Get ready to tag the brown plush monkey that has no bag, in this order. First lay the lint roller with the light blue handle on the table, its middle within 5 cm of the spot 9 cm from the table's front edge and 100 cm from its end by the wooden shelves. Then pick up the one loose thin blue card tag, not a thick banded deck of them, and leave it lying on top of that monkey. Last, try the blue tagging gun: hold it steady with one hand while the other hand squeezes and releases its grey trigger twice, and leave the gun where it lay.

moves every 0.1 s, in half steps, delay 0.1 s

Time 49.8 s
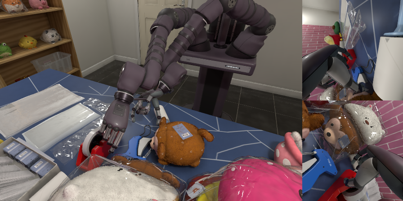C536 R465609348460591486506488401032t515508640i515575640m507535580r491532570l478531562e519532463 L496622388484569430597499477062t515512639i515405640m507465580r491468571l478468563e580512452

hold
hold
R500498502
Le506502489
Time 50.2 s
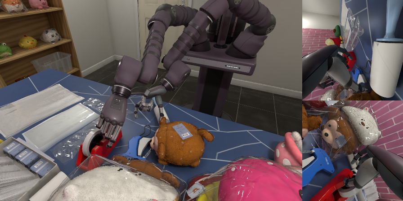C536 R465608349461591486508488401032t515508640i515575640m507535580r491532570l478531562e518531464 L497621389483569430597499475062t515512639i515405640m507465580r491468571l478468563e581511451

Le516504471
Le528506454
Le534510443
Le539514438
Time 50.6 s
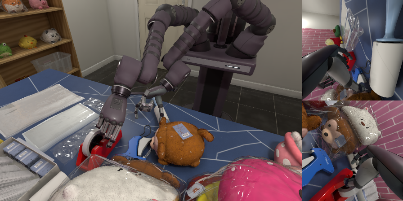C536 R465608349461591486508488401032t515508640i515575640m507535580r491532570l478531562e518531464 L497621389483569430597499476062t515512639i515405640m507465580r491468571l478468563e585511445

Le541518435
Le543524435
Le545528435
Le549534434
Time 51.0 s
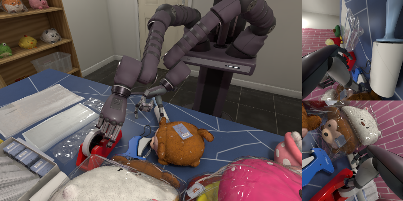C536 R465608349461591486508488401032t515508640i515575640m507535580r491532570l478531562e518531464 L497621389483569430597499476062t515512639i515405640m507465580r491468571l478468563e592514435

Le551540434
Le551548434
Le553558434
Le543548449
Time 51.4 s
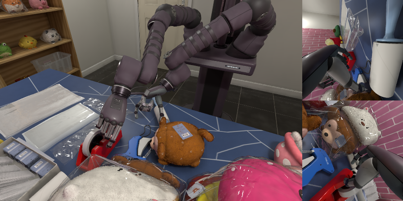C536 R465608349461591486508488401032t515508640i515575640m507535580r491532570l478531562e518531464 L497621389483569430597499476062t515512639i515405640m507465580r491468571l478468563e600520425

hold
hold
hold
L502498502
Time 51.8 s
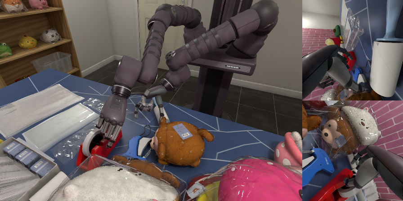C536 R465608349461591486508488401032t515508640i515575640m507535580r491532570l478531562e518531464 L497621389483569430597499475062t515512639i515405640m507465580r491468571l478468563e603524421

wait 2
R506500499497504492500 L494500489500496500500
R508502497494508485500 L484502474498492502500
R509504495490512475500 L474506457498486502500
R511508492487514468500 L466512446498484502500e460542518
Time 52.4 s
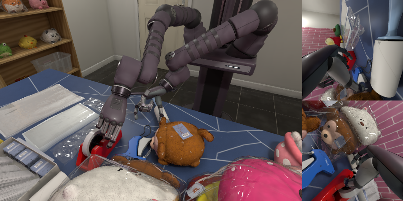C536 R466609348466593485503485401032t515508640i515575640m507535580r491532570l478531562e517533464 L495622386485569429598500479062t515512639i515405640m507465580r491468571l478468563e601526422

R511506492485516466500 L469522440e458546520
R511506492485516466500 L475536441498492500500e457548524
R511506494488514471500 L482540446e459548524
R509506495490512475500 L487542453e459548524
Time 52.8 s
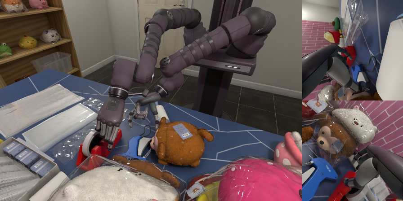C536 R468610346481596480493478403032t515508640i515575640m507535580r491532570l478531562e514537465 L491626377489569428599500485062t515512639i515405640m507465580r491468571l478468563e594533426

R506512499 L490536461e467542523
R506522501 L491530469e469538523
R506536501 L493522477
R504546501 L495514482
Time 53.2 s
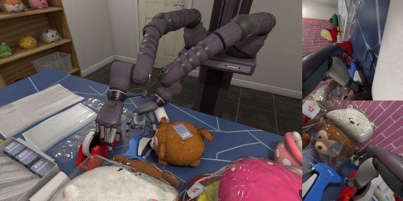C536 R469613345488597478487476404032t515508640i515575640m507535580r491532570l478531562e514541465 L489632370489568428599500485062t515512639i515405640m507465580r491468571l478468563e589538429

R505558503
R503560504
R505560503 L504500501
R504554501
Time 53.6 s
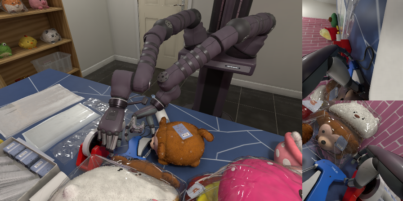C536 R469622345489597478487476404032t515508640i515575640m507535580r491532570l478531562e516550463 L489634369489568428599500485062t515512639i515405640m507465580r491468571l478468563e588540430

R504546501
R503538504
R503530508
R501522508e508538503
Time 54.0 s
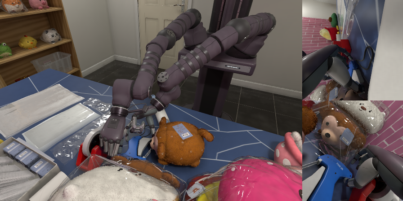C536 R469630344488597477487476404032t515508640i515575640m507535580r491532570l478531562e521560461 L489634369489568428599500485062t515512639i515405640m507465580r491468571l478468563e588540430

hold
hold
hold
hold
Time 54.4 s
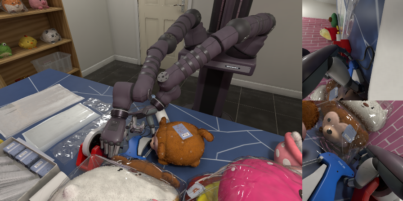C536 R469632345488597478487476404032t515508640i515575640m507535580r491532570l478531562e521562462 L489634369489568428599500485062t515512639i515405640m507465580r491468571l478468563e588540430

hold
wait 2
R505502503498500500500t499499499
L506500501
hold
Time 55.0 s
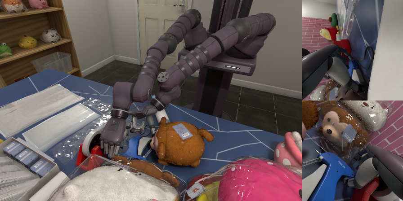C536 R469632345488597478487477404032t515508639i515575640m507535580r491532570l478531562e521563462 L489634369489568428599500485062t515512639i515405640m507465580r491468571l478468563e588540430

hold
Rt499500501
hold
R505502505
hold
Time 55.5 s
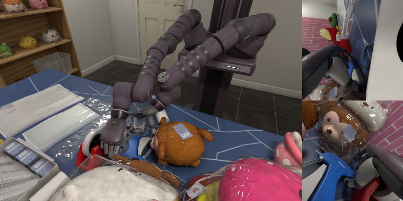C536 R469632345489597478486476404032t515508639i515575640m507535580r491532570l478531562e521563462 L489634368489568428599500485062t515512639i515405640m507465580r491468571l478468563e588540430

Rt500504500i500495500
hold
Ri500495500
Rt500503500i500495500
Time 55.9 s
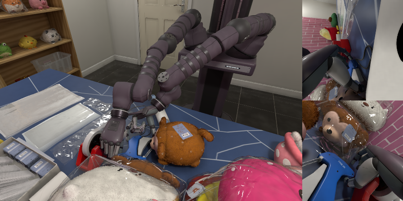C536 R469632345489597478487477404028t515510639i515571640m507535580r491532570l478531562e521562462 L489634368489568428599500485062t515512639i515405640m507465580r491468571l478468563e588540430

Ri500495500
Rt500497500i500495500
Ri500495500
Ri500495500
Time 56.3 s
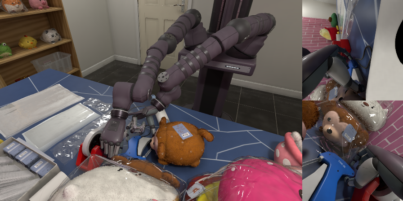C536 R469632345488597478487476404024t515511639i515564641m507535580r491532570l478531562e521562462 L489634368489568428599500485062t515512639i515405640m507465580r491468571l478468563e588540430

Ri500495500
Rt500497501i500495500
Ri500495500
Ri500495500
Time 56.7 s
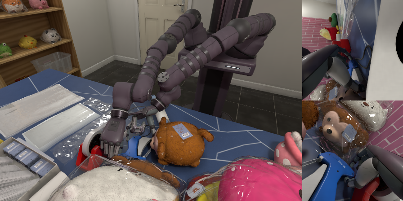C536 R469632345488597478487476404022t515510639i515559641m507535580r491532570l478531562e521562462 L489634368489568428599500485062t515512639i515405640m507465580r491468571l478468563e588540430

Ri500495500
R505502505t500505500i500495498
Rt501512499i501490496m500500496r500500497l500501497
Rt501517498i502486493r500500496
Rm500500496l500501497
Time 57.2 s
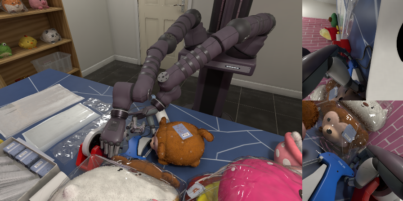C536 R469632345488597478487476404019t515512640i515556641m507535577r491532568l478532560e521562462 L489634368489568428599500485062t515512639i515405640m507465580r491468571l478468563e588540430

Rt501518498i502484494m500500496r500501496l500501497
Rm500500496l500501497
Rm500500496r500501497l500501497
Rm500500496r500501497l500501497
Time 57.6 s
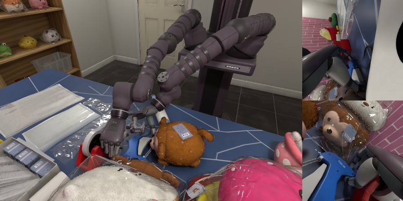C536 R469632345489597478487477404018t515513640i515555641m507535572r491533564l478533557e521562462 L489634369489568428599500485062t515512639i515405640m507465580r491468571l478468563e588540430

hold
Ri503483493m500501496r500501497l500501497
hold
Rm500501498r500501497l499501498
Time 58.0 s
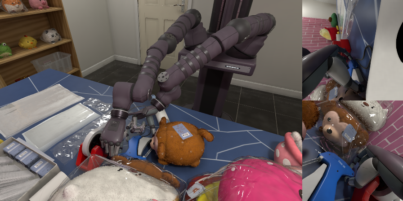C536 R469632345488597478487476404018t515513640i515555641m507536567r491534560l478535553e521562462 L489634369489568428599500485062t515512639i515405640m507465580r491468571l478468563e588540430

Rm500502499r500502498
Lt500492500i500507500
L503498504t500485500i500513500
Lt500486500i500513500
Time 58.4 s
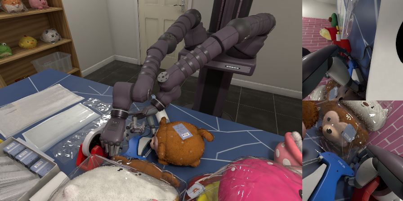C536 R469632345488597478486476404019t515513640i516555641m507538566r491536558l477535552e521562462 L489634369489568428599500485055t516507639i515408640m507465580r491468571l478468563e588540430

L500498502t499496501i500506500m500500499r500500499l500500499
L498498502t500487501i501519498m500500496r500500497l500500497
L496498503t500473499i501531495r500500496
L494498503t501467498i502534494m500500496r500500496l500499497
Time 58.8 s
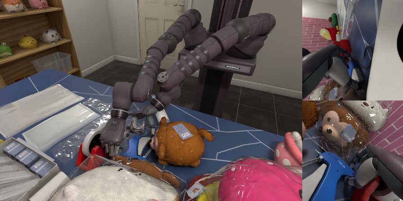C536 R469632345488597478486476404019t515513640i516555641m507538566r491536558l477535552e521562462 L488634369489568428599500485041t515497640i515417640m507465577r491468568l478468560e588541430

L496498503t501469496i502532492m500500496r500500496l500499497
L496498503t501470494i502532491m500500496r500499496l500499497
L496498503m500500496r500499497l500499497
Lm500500496r500499497l500499497
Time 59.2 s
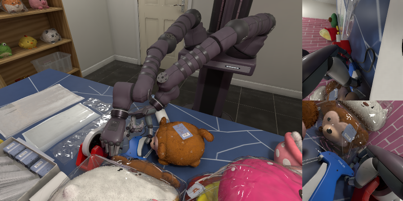C536 R469632345488597478486476404019t515513640i516555641m507538566r491536558l477535552e521562462 L487634369489568428599500485034t516492640i515422640m507465573r491467563l477467557e587542431

Lm500500496r500499497l500499497
L500496500
Lt501469495m500499497r500499497l500499498
hold
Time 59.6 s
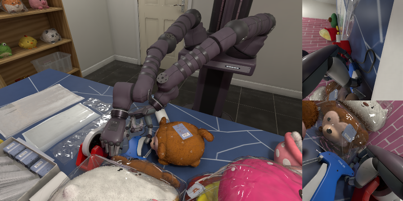C536 R469632345488597478486476404018t515514640i516556641m507538566r491536558l477535552e520562462 L487634369489568428599500485034t516492640i515422640m507465568r491466560l477466554e587542431

hold
Li503530492m500499499r500498499l500499499
L506496499t500484499i501515497r500499500
L510498499t499500500i499500500m500500501r500501500l500500501
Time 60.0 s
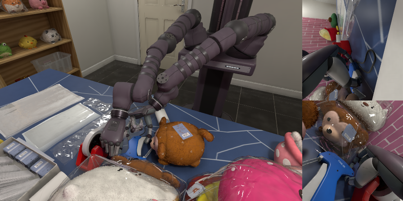C536 R469632345488597477486476404018t515514640i516556641m507538566r491536558l477535552e520562462 L487634369489568428599500485035t516493640i516422640m507463566r491464558l477464552e587542431

L514498498t499502500i499498500m500501501l500501501
L518498497t500503500i500497500
L516498498t500508500i500494500m500501503r500501503l500501502
Rt503515498 Lt500514499i500488500m500501507r500502507l500502505
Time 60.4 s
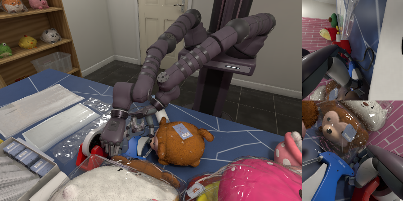C536 R469632345488597477487476404018t514514640i516556641m507538566r491536558l477535552e520562462 L489634369489568428599500484049t515502640i515412640m507464568r491466558l477466554e588540430

Lt500513499i500489500m500501507l500503506
Lt500508499i500491500m500500508r500501507l500501506
Lt499500500i500501500m500500506r500500506l500501504
Li500504500
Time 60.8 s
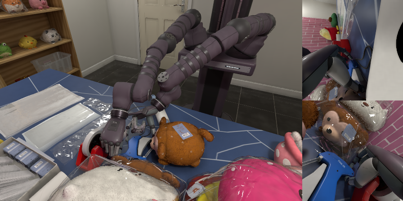C536 R469632345488597477487476404018t515514640i516556641m507538566r491536558l477535552e520562462 L489634368489568428599500485065t515514639i515401640m507465578r491468568l478468561e588540430

L503498504t500492500i500506500m500500502l500500502
Lt500487500i500512500l500500501
L499498504t500487500i500513500
L497498505t500493500i500501500
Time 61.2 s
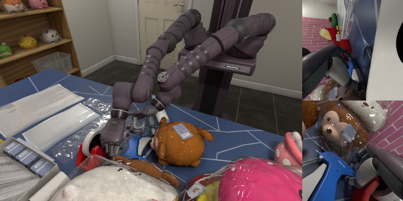C536 R469632345488597478487476404018t515514640i516556641m507538566r491536558l477535552e520562462 L489634369489568428599500485049t515502640i515410641m507465580r491467570l478468563e588540430

L494498503t500491501i500512500m500500499r500500499l500500499
Re506510499 L494498503t500479500i501525497m500500496r500500496l500500497
L494498503t501468498i502535493
L496498503t501469498i502530494m500500496r500500496l500499497
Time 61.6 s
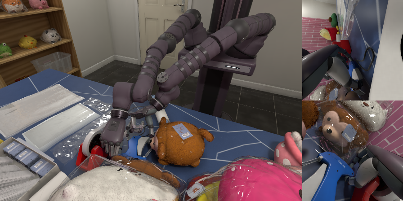C536 R469632345488597477487476404018t515514640i516556641m507538566r491536558l477535552e521562462 L487634369489568428599500485036t515494640i515420640m507465576r491467566l478468560e587541431

L498498500t501468495i502531492m500500496r500499496l500499497
Lt501469494i502530492m500500496l500499497
L500498502m500500496r500499497l500499497
Lm500500496r500499497l500499497
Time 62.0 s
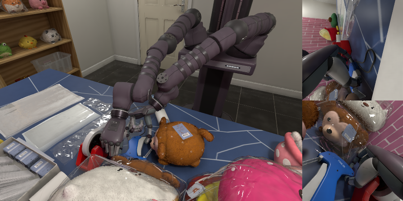C536 R469632345488597477487476404018t515514640i516556641m507538566r491536558l477535552e521562462 L487634369489568428599500485033t516492640i516422640m507465571r491466562l477467556e587542431

Lm500500496r500499497l500499497
Rt503516497i501483493
Lm500499498r500499498l500499498
L506498499t500484498i501516497m500499500r500499499l500500499
L510498499t500501500i500501500m500500501r500500501l500500501
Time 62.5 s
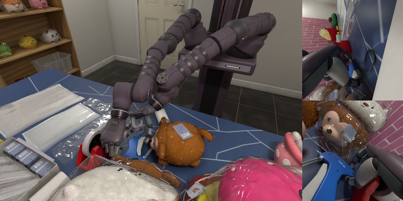C536 R469632345488597477487476404018t514514639i514556641m507538566r491536558l477535552e521562462 L487634369489568428599500485034t516492640i516422640m507464567r491465559l477465553e587542431

L516498498t500502500i500498500
L518498499t500503500i500497500r500501501
L516498500t500508500i500494500m500501503r500501503l500501502
L512498500t500516499i500488500m500501507r500502506l500502505
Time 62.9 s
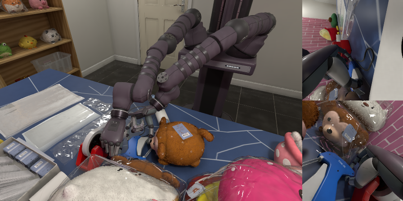C536 R469632345488597477487476404018t514514639i514556641m507538566r491536558l477535552e521562462 L488634369489568428599500484045t515499640i516413640m507465568r491465560l477466554e588540430

Lt500515498i499488500m500500508r500501507l500501506
Lt500509499i499492500m500500507r500501506l500501505
Lt500501500i500501500m500500505r500501504l500501503
Lt500498501m500500503l500501502
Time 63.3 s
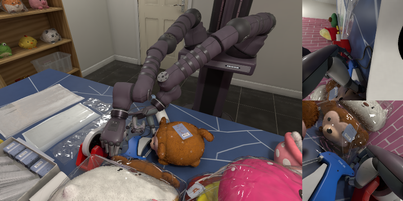C536 R469632345488597477487476404018t514514639i514556641m507538566r491536558l477535552e521562462 L489634369489568428599500485067t515515639i515400640m507465578r491467568l478468561e588540430

Rt503512499i502487495 Lt500497500i500504500
Rt501504500i501495499 Lt500498500r500500501
Rt500499500i500501500
R505500505t500497500i500503500
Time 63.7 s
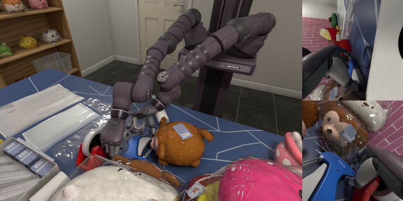C536 R469632345488597477487476404019t514513639i514557641m507538566r491536558l477535552e521562462 L489634369489568428599500485061t515511639i515405640m507465580r491468570l478468562e588540430

Rt500495500i500505500
Rt501490500i501515499m500498506r500498505l501498505
Rt501490500i501513499m500497509r500498506
Rt501490500i500508499m500497509r500498506l501498506
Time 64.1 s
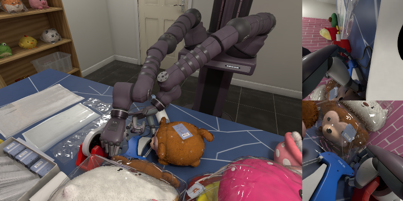C536 R469632345488597477487476404028t514510639i515568641m507536569r491535560l477534555e521562462 L489634369489568428599500485061t515511639i515405640m507465580r491468570l478468562e588540430

Rt501492500i500501500m500499507r500499506l500499505
Rm499500505r500498506l500500505
R505502505t502495501l500499505
Ri500499500l500499505
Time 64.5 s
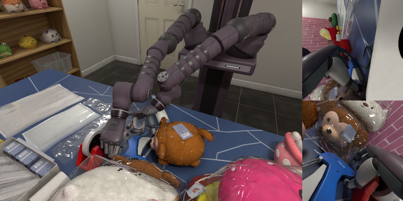C536 R469632345488597477487476404033t514506639i515572640m506535579r491533568l478533561e521562462 L489634369489568428599500485061t515511639i515405640m507465580r491468570l478468562e588540430

Rm500500501r500500501
Rl500499502
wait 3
Rt502496499l500500499
Rt502497499
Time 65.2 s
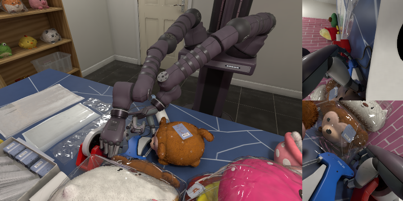C536 R469632345488597478487476404032t515506640i515571640m506535580r491532570l478531565e521562462 L489634369489568428599500485061t515511639i515405640m507465580r491468570l478468562e588540430

Rl500500498
Rt501498500
Rt501500500l500500498
Rl500501498
hold
Rt501499500
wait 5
Rl501500501
hold
hold
Rt502499500
Rl499500500
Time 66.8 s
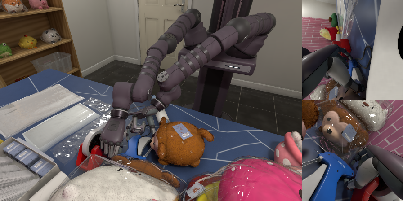C536 R468632345488597478487476404033t515505638i515571640m506535580r491532570l478532563e521562462 L489634369489568428599500485061t515511639i515405640m507465580r491468570l478468562e588540430

hold
hold
hold
hold
hold
hold
Rt501499500
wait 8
Rl501500499
R507498505
R508492503t502499500
R508474501e480464505
R507452503e469434507
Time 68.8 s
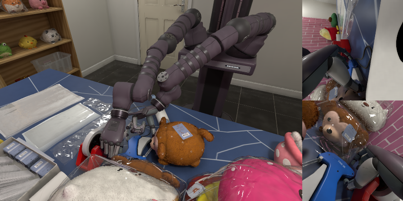C536 R469631345489597478487476404033t517505638i515571640m506535580r491532570l479532562e520561462 L489634369489568428599500485061t515511639i515405640m507465580r491468570l478468562e588540430

R501420506t499504501l499500501e460406514
R500398512t498509501e462390518 L505496503
R498378516t498507501 L506488511
R494370527t499504501 L507478521
